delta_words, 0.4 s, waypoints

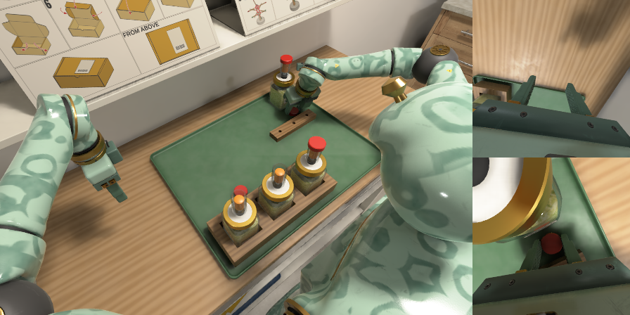R 189 639 717, -12 95 29, 93 1 36, 39. L -295 482 300, -1 100 -1, -59 0 81, 60. Base. Camera 662, -3 79 61, 100 4 0

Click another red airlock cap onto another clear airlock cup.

R left 28 up 37 near 30 tipaway 0 close 39
